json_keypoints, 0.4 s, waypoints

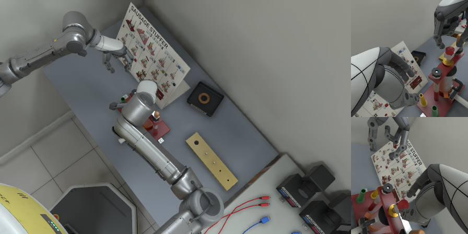R 594 79 320, 0 0 -100, 87 49 0, 16, tips 15 28 134, 17 73 135, 7 47 78, -11 43 70. L 623 238 311, -20 -28 -94, -82 57 0, 37, tips 14 -24 134, 26 -78 135, 7 -78 135, -11 -44 71. Base. Camera 324 -217 1340, 27 15 -95, 65 -76 7
{"right": {"points": [593.9, 79.2, 439.7, 578.7, 70.4, 319.7, 610.1, 88.3, 319.8], "thumb": [14.8, 27.7, 134.0], "index": [16.7, 73.1, 135.2], "middle": [7.0, 46.9, 78.3], "ring": [-10.6, 43.3, 70.4]}, "left": {"points": [647.0, 272.0, 423.9, 599.9, 254.3, 311.2, 646.9, 221.6, 311.3], "thumb": [14.2, -24.1, 134.1], "index": [25.6, -77.5, 134.9], "middle": [7.0, -77.6, 135.3], "ring": [-10.6, -43.6, 70.9]}, "base": [0.0, 0.0, 0.000]}

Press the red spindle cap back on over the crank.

{"right": {"points": [594.7, 79.3, 447.2, 579.6, 70.4, 327.2, 610.3, 87.9, 327.2], "thumb": [15.4, 29.5, 134.0], "index": [16.6, 72.1, 135.1], "middle": [7.1, 46.8, 80.6], "ring": [-10.6, 43.4, 70.9]}, "left": {"points": [646.9, 272.1, 423.9, 599.7, 254.4, 311.3, 646.9, 221.6, 311.3], "thumb": [14.1, -24.2, 134.1], "ring": [-10.6, -43.8, 71.3]}, "base": [0.2, 0.0, 0.000]}
